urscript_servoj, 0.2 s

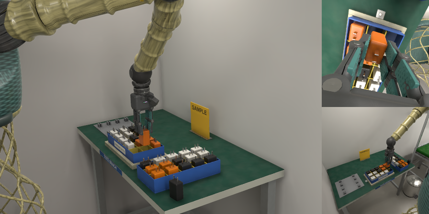R joints 116 56 26 126 -102 -48 -4, 530 -330 144, 0 1 -100, -94 35 1, 29. Torso joints 845. Base. Camera -500 -1354 674, 71 64 -29, 66 -75 -5
servoj([2.0326, 0.9758, 0.4617, 2.1959, -1.7886, -0.8361, -0.0636])
rq_move(188)
set_torso([0.845])
set_base([0.000, 0.000, 0.0000])

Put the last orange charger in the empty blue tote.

servoj([2.0067, 0.9652, 0.4606, 2.1859, -1.8213, -0.8179, -0.0397])
rq_move(215)
set_base([0.000, 0.000, -0.0004])
